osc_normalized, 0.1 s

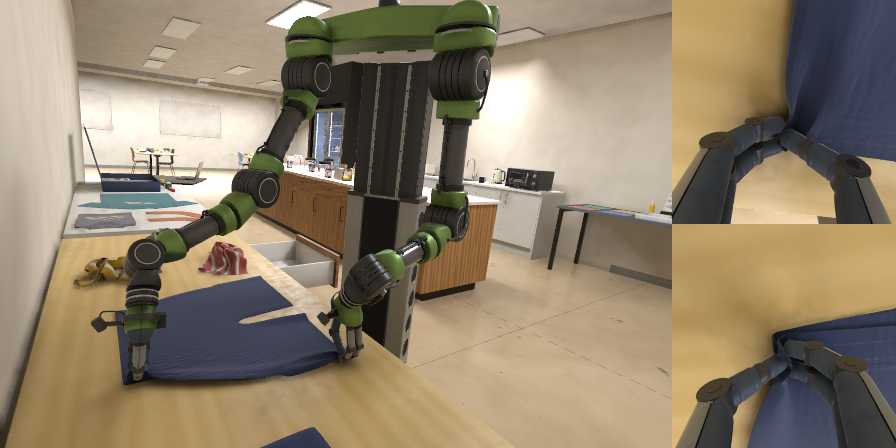R 646 -241 817, 7 -4 -100, -59 -81 -1, 0, tips 0 -5 140, 12 8 144, -12 9 144. L 334 80 814, 0 0 -100, -45 -89 0, 0, tips 0 5 140, 12 -8 144, -12 -7 143. Base. Camera 1082 403 1309, -88 -43 -21, -45 89 7

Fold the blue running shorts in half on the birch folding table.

[-0.001, -0.006, 0.025, -0.003, -0.011, -0.001, 0.99, 0.000, 0.000, 0.000, 0.000, 0.000, 0.000, 0.000, 0.000, 0.000, -0.003, -0.012, 0.044, -0.005, -0.013, 0.014, 1.00, 0.000, 0.000, 0.000, 0.000, 0.000, 0.000, 0.000, 0.000, 0.000, 0.000, 0.000, 0.000]
